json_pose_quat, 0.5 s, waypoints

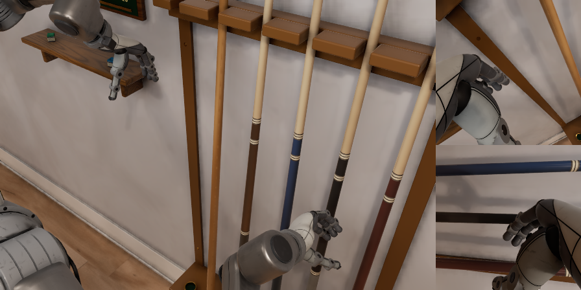R 545 -536 901, 51 -59 -63, 82 56 13, 57, tips 13 15 134, 25 87 136, 6 88 135, -11 88 131. L 520 -5 1133, 0 0 -100, -100 0 0, 104, tips 9 10 133, 25 -112 135, 6 -113 135, -11 -113 131. Camera -60 -709 1625, 63 49 -60, 61 -79 -1
{"right": {"position": [0.545, -0.536, 0.901], "rotation": [0.405, 0.442, 0.786, -0.148], "gripper": 0.057, "thumb": [0.013, 0.015, 0.134], "index": [0.025, 0.087, 0.136], "middle": [0.006, 0.088, 0.135], "ring": [-0.011, 0.088, 0.131]}, "left": {"position": [0.520, -0.005, 1.133], "rotation": [0.001, 0.707, -0.707, -0.001], "gripper": 0.104, "thumb": [0.009, 0.010, 0.133], "index": [0.025, -0.112, 0.135], "middle": [0.006, -0.113, 0.135], "ring": [-0.011, -0.113, 0.131]}}

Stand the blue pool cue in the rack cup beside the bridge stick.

{"right": {"position": [0.546, -0.448, 0.831], "rotation": [0.528, 0.302, 0.778, -0.159], "thumb": [0.012, 0.014, 0.134]}, "left": {"position": [0.521, -0.005, 1.133], "rotation": [0.000, 0.707, -0.707, -0.001]}}
